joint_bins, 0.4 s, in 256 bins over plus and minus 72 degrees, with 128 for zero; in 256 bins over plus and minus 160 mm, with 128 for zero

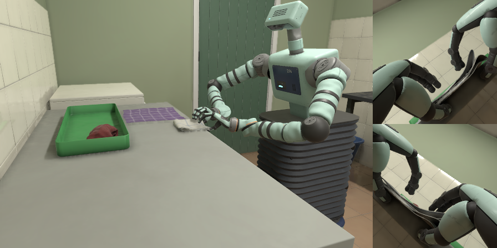R joints 63 50 -80 111 -35 -69 134, 577 -48 8, 79 37 -49, 44 21 87, 34, tips 13 16 104, 18 61 106, 3 62 105. L joints 56 44 -70 109 -38 -63 124, 577 24 8, 79 -37 -48, -44 20 -88, 31, tips 13 -18 104, 18 -61 105, 3 -63 105. Torso joints 137. Base. Camera 1020 1092 346, -31 -91 -28, -95 32 0

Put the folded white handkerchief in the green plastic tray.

128 128 128 129 128 128 128 62 128 132 128 128 122 128 128 123 128 128 128 128 129 128 128 128 62 128 125 128 128 133 128 128 133 128 128 128 128 128
